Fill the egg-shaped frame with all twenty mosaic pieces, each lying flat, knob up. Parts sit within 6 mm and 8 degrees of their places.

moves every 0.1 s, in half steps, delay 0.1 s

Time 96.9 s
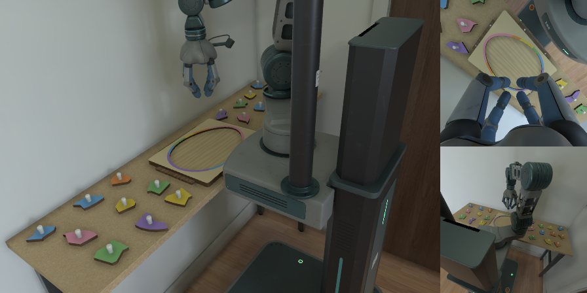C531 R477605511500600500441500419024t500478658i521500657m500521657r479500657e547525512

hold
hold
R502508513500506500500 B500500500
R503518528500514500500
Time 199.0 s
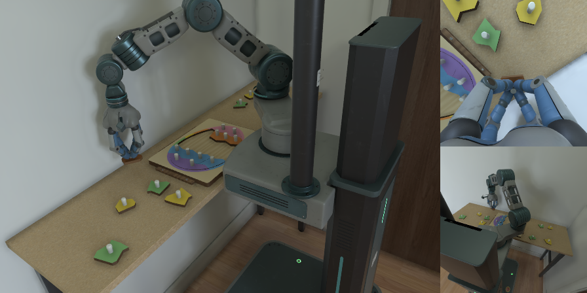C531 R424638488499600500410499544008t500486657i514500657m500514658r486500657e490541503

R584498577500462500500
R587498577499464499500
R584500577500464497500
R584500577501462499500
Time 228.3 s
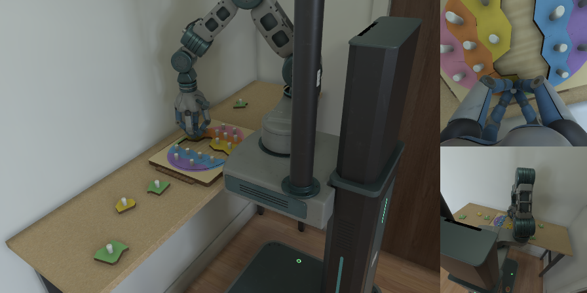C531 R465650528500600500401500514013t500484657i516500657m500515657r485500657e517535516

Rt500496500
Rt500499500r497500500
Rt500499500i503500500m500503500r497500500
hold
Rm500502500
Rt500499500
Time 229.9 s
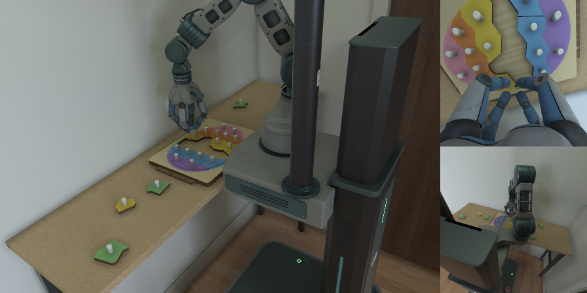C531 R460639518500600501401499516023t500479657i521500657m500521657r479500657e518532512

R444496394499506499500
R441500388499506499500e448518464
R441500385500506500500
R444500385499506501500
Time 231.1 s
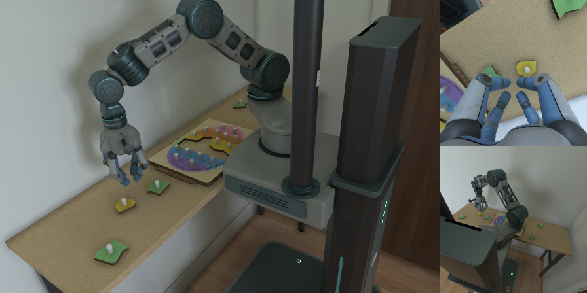C531 R424640449501600500404500529023t500479657i521500657m500521657r479500657e480547483

R479524464e475524477
R490518485e484510488
R498512496e497502497
R501506501
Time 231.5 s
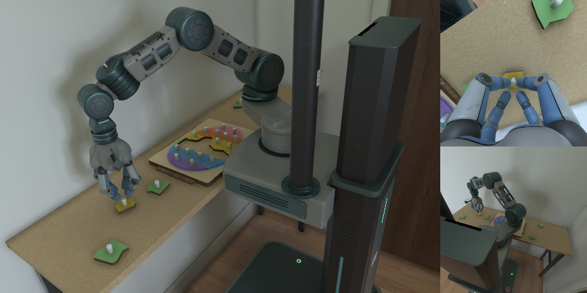C531 R421645444500600500405500530023t500479657i521500657m500521657r479500657e477551480

R501500501500500500500
hold
hold
R501516501
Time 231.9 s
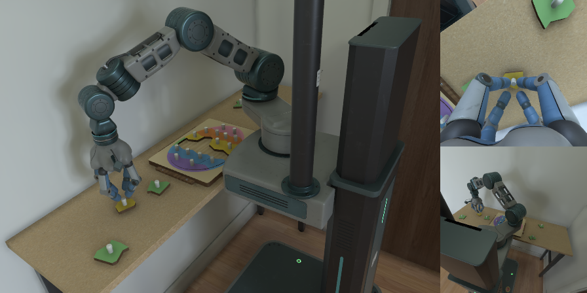C531 R421645444500600500405500530023t500479657i521500657m500521657r479500657e477551480

R501528501
R500530500
R500522500t500504500i495500500m500495500r505500500
R500516500
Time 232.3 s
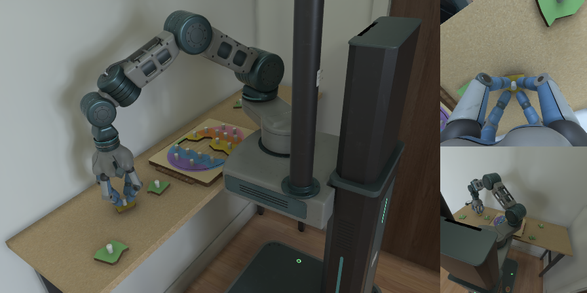C531 R421650444500600500405500530023t500479657i521500657m500521657r479500657e476552479

R500510500t500504500i495500500m500495500r505500500
Rt500504500i495500500m500495500r505500500
Rt500504500i495500500m500495500r505500500
Rt500504500i495500500m500495500r505500500
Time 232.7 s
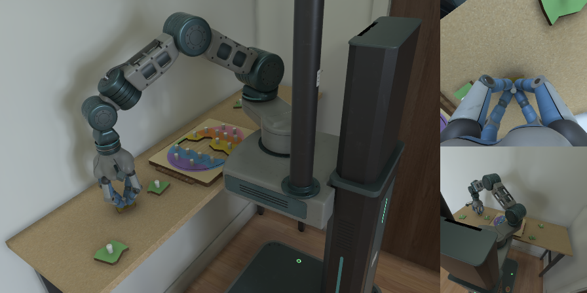C531 R421652444500600500405500530012t500484657i516500658m500515658r485500658e475553479

Rt500501499i496500498m500496498r504500498
Rt500504497i492500495m500492495r508500495
Rt500507495i487500492m500487492r513500492
R500498500t500507496i488500493m500488493r512500493
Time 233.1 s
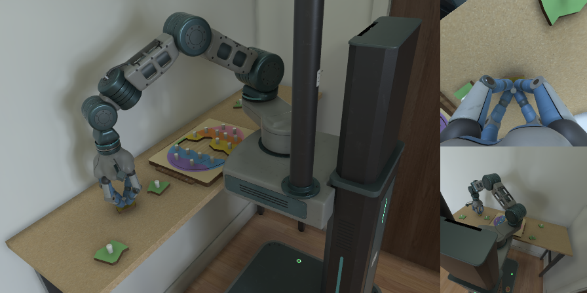C531 R421652444500600500405500530010t500485657i514500657m500514657r486500657e475553479

R500484500t500506497m500489494
R501468501
R507458510500498500500
R516454524500494500500
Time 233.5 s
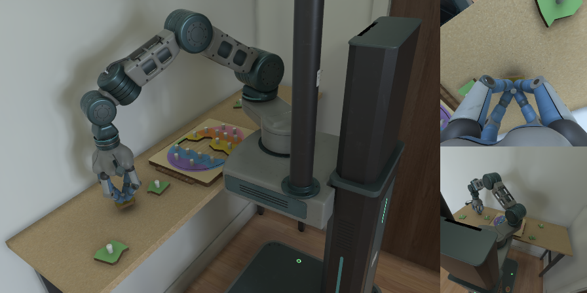C531 R422646445500600500404500529009t500486656i514500657m500513657r486500657e477550480

R531456546500488500500
R547462567500482500500
R560474585500478500500
R567488595501476499500
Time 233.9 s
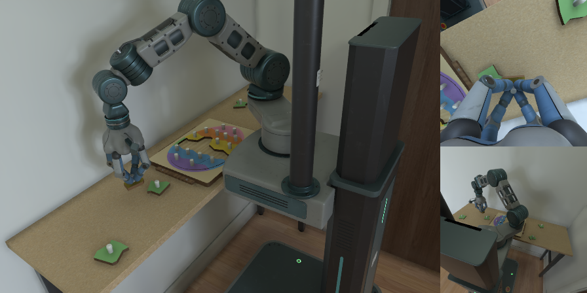C531 R431638458499600500402499518009t500486656i514500657m500513657r486500657e489542489

R569496599501474499500e575472549
R569500599501472499500
R570500600501472499500
R569500602501474499500
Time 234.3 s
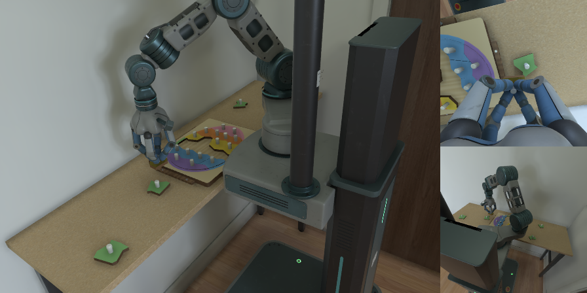C531 R446638479499600500400499497009t500486656i514500657m500513657r486500657e504535500

R567500600500474497500
R570500600500474497500
R569500599500474500500
R567500597500474500500
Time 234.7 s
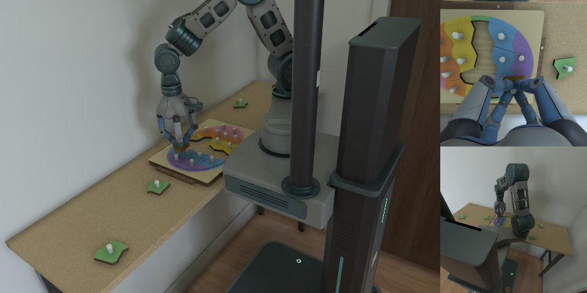C531 R461638501499600500402499478009t500486656i514500657m500513657r486500657e519530508

R563506591501476499500
R553514578501478499500
R537524554501484499500
R523530533501492499500
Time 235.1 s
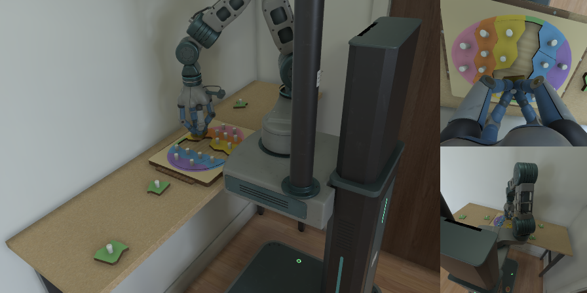C531 R472641517500600499407499463009t500486656i514500657m500513657r486500657e527529512

R510530515
R503522506
R500514500e496508496
R499508499
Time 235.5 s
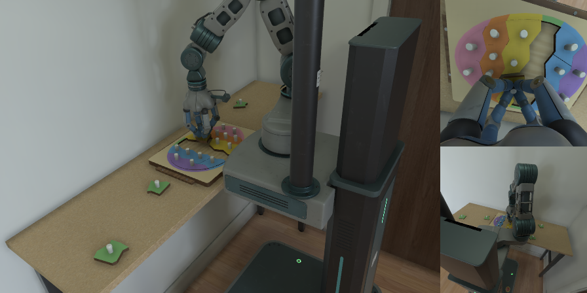C531 R473646519500600500407500462009t500486656i514500657m500513657r486500657e524530512

hold
hold
hold
hold
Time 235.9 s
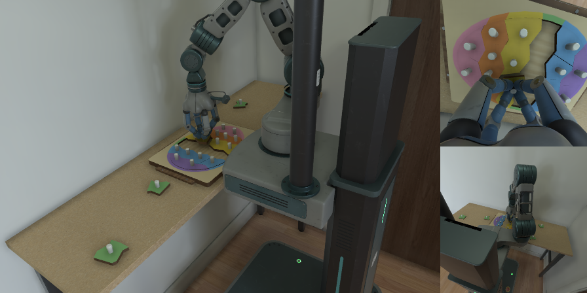C531 R473646519500600500407500462009t500486656i514500657m500513657r486500657e524531512

R500506500500498500500
R497514500500496500500
R497516500
R500512500
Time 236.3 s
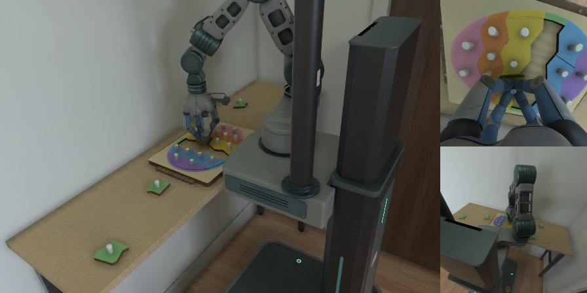C531 R473648519500600500408500461009t500486656i514500657m500513657r486500657e522531512

R503506503
R506504506
R507502507
R507502507t500504499i492499496m500492496r508499496
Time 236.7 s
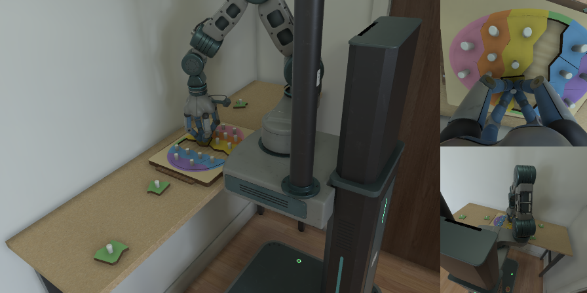C531 R474650520500600500408500461009t500486656i514500657m500513657r486500657e522532513

Rt500501500i497500499m500497499r503500499
R501500501t500499500i501500500m500501500r499500500
Rt500497500i503500500m500503500r497500500
Rt500496499i504500499m500505499r495500499
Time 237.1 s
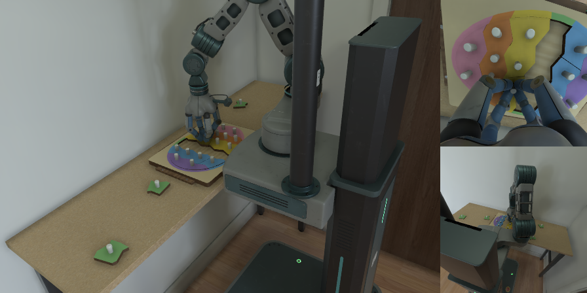C531 R475650520500600500408500461013t500484657i516500657m500515657r484500657e523532513

hold
Rt500498500i504500500m500505500r496500500
Rt500498501
Rr498500501
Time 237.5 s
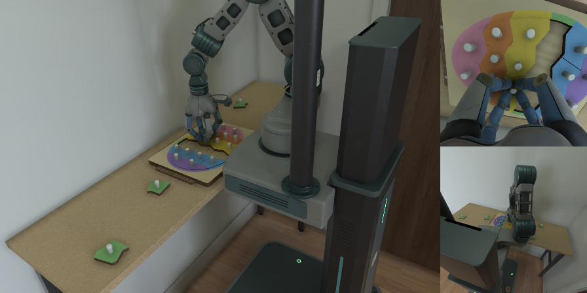C531 R475650520500600500408500461022t500480657i520500657m500521657r480500657e523532513

hold
Ri501500500
hold
Rt500499500
R500496500
R500482500
R499466499500502500500
R494458489500504500500
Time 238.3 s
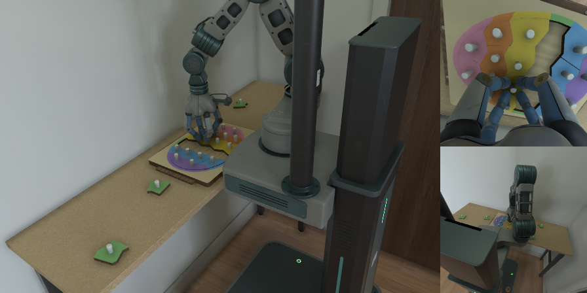C531 R475647520500600500408500461024t500478657i521500657m500521657r479500658e525530512

R488460475500510500500
R479466450500518500500
R469474426500526500500
R458486405500534500500
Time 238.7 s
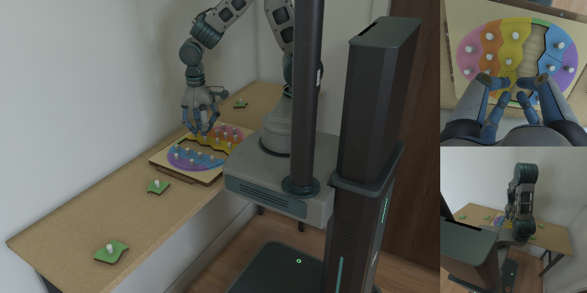C531 R471639513500600500404500470024t500478657i521500657m500521657r479500658e527528509

R452496394500538500500
R451502389500540500500e451516467
R452502388499540501500
R452500388497540500500
